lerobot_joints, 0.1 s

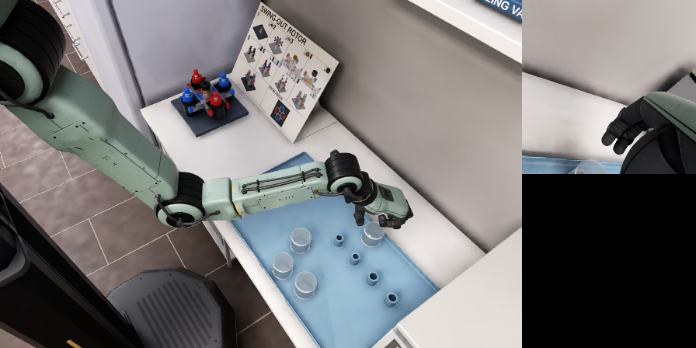R joints 32 18 88 1 -68 0, 622 -319 104, 2 0 -100, 85 -53 2, 63, tips 19 15 149, 31 98 150, 8 98 150, -13 48 79. Torso joints 684. Base. Camera 91 -565 949, 36 51 -79, 81 -59 -2
{"j1.pos": 32.4, "j2.pos": 18.3, "j3.pos": 87.7, "j4.pos": 0.6, "j5.pos": -68.1, "j6.pos": -0.4, "grip.pos": 55, "thumb_x.pos": 19.0, "thumb_y.pos": 15.2, "thumb_z.pos": 148.7, "index_x.pos": 30.7, "index_y.pos": 97.8, "index_z.pos": 150.3, "middle_x.pos": 8.3, "middle_y.pos": 97.6, "middle_z.pos": 149.7, "ring_x.pos": -13.4, "ring_y.pos": 48.3, "ring_z.pos": 79.3, "t1.pos": 683.6, "forward.pos": 0.0, "left.pos": 0.0, "turn_left.pos": 0.0}

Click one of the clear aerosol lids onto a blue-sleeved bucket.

{"j1.pos": 32.4, "j2.pos": 18.3, "j3.pos": 87.4, "j4.pos": -0.3, "j5.pos": -67.2, "j6.pos": 0.4, "grip.pos": 55, "thumb_x.pos": 19.1, "thumb_y.pos": 14.9, "thumb_z.pos": 148.7, "index_x.pos": 30.7, "index_y.pos": 98.0, "index_z.pos": 150.3, "middle_x.pos": 8.3, "middle_y.pos": 97.6, "middle_z.pos": 149.7, "ring_x.pos": -13.4, "ring_y.pos": 48.3, "ring_z.pos": 79.4, "t1.pos": 683.7, "forward.pos": -0.1, "left.pos": 0.0, "turn_left.pos": 0.0}
